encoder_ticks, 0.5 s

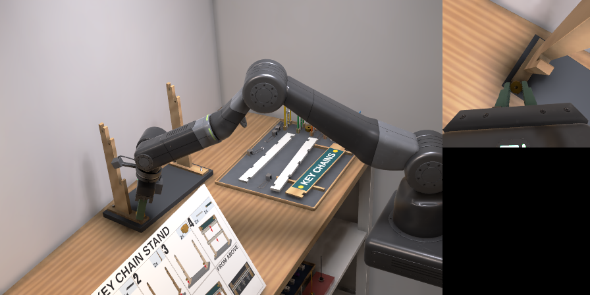R joints -23 68 46 4 50 -12, 775 249 49, 25 16 -96, 55 -84 0, 24. Torso joints 489. Base. Camera -241 1352 1107, 47 -72 -51, -86 -51 -8
1783,2821,2567,2089,2612,1915,24,489,0,0,2048

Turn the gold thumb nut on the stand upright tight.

1728,2857,2530,1862,2703,2763,0,489,0,0,2048
